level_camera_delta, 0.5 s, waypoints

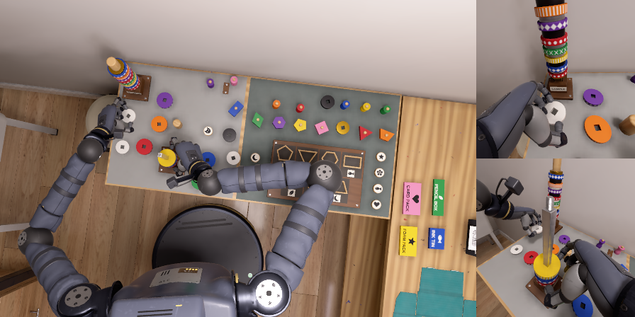R -204 1335 95, -49 87 -11, -19 1 98, 38, tips 16 11 116, 15 82 115, 6 45 63, -10 43 56, -22 42 51. L -360 1402 243, 47 87 14, 28 0 -96, 26, tips 17 -19 107, 16 -75 107, 6 -44 63, -10 -42 57, -21 -41 51. Base. Camera 1458, 0 100 7, 100 0 0

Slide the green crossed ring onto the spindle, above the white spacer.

R559571447501501500511t500493508i500509510m500498511r500499507l501497507 L547401451500543500485t500491498i501510497m500500500r500499499l500499499 B500500500
